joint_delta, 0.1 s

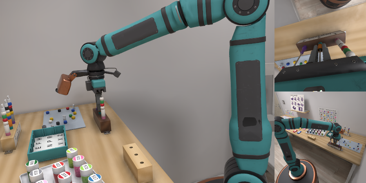R joints 59 -1 110 0 71 -40, 355 -483 77, 0 0 -100, 32 95 0, 15. Base. Camera 796 363 379, -58 -77 -25, -79 62 -6

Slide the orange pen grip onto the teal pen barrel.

R498499502496496498512 B500500500
